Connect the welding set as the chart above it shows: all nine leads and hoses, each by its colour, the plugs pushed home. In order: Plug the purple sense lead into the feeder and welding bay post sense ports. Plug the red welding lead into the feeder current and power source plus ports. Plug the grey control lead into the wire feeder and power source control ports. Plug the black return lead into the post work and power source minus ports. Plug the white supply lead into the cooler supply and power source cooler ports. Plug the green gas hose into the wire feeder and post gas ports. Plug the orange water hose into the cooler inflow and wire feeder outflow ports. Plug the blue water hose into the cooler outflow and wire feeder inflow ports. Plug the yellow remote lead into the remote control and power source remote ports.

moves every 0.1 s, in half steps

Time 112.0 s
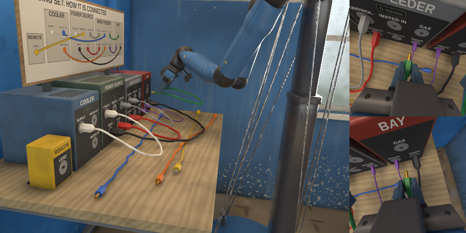C516 R489568650451587512525500597019e585547614 L481568611449586507513500599019e554534542

R442520517500488500500 L445522552500512500500
R445522513 L445524523500504500500
R460516506 L461518508
R478508502 L476510501502500500500
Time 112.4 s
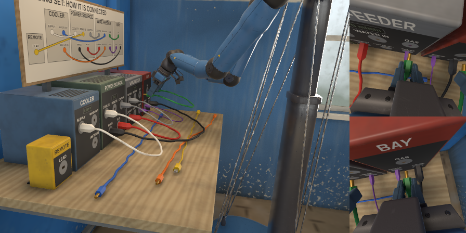C516 R477573654451587509520500598019e576545618 L470573619450586509519501598019e547527549

R492502500 L489504498
hold
hold
hold
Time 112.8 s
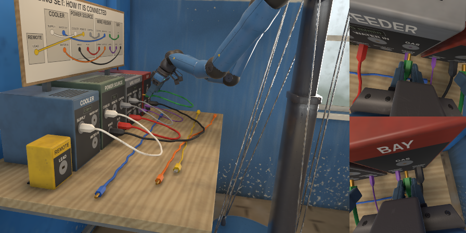C516 R476573654451587510520500598019e575544618 L469573618450586510519500598019e546527549

R490498502 L492498502
R482498503502498502500 L486496503500502500500
R482498503 L484498501
R488498502 L486498501
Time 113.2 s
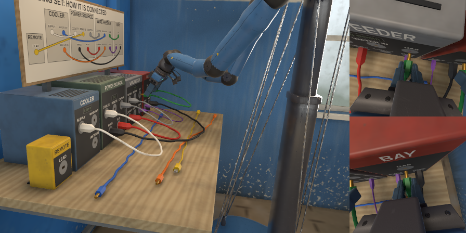C516 R472573654450586510519499598019e573544619 L466573619450586510520500598019e544525550

R490498502 L490498502
R492500502 L492500502
R492500502 L492500502
R488500502 L489500504
